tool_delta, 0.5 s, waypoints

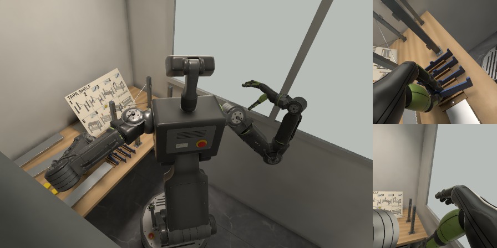R 345 617 863, -72 64 26, -23 -58 78, 96, tips 15 -12 123, 21 106 124, 4 106 125, -13 107 122, -28 104 102. L -346 1004 776, 0 100 0, -53 0 -85, 0, tips 15 -40 124, 25 -52 126, 6 -54 125, -10 -40 59, -21 -40 54. Base. Camera 1863, 6 69 72, 100 -8 0

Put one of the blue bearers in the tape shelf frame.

R500501500500500500500t500500500i500500500 L444361477508511516500t502486495i497509496m500505497r500497497l500499498 B500500500
